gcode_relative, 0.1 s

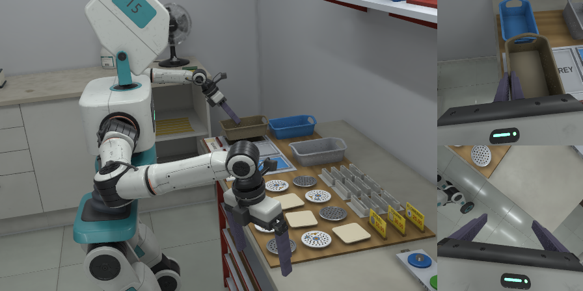R 378 -634 996, 14 10 -98, 59 -81 0, 128. L 485 537 905, 58 -2 -81, 10 -99 10, 8. Base. Camera 216 -1581 1665, 8 92 -38, 99 -11 -7

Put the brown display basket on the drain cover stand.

T2 G91 G1 X-0.1 Y0.1 Z-0.6 A0.0 B0.0 C0.0 S0.0
